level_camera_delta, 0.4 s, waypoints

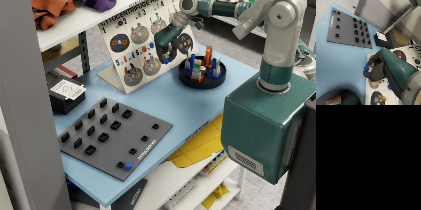R 28 975 1439, 0 100 -1, -90 0 -43, 6, tips 15 32 124, 15 60 126, 7 45 63, -10 42 56, -22 42 51. Base. Camera 1113, 0 64 77, 100 0 0

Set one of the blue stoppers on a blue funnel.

R576490572500471499494t501509498i501491497m500500500r500500500l500500500 B500500500
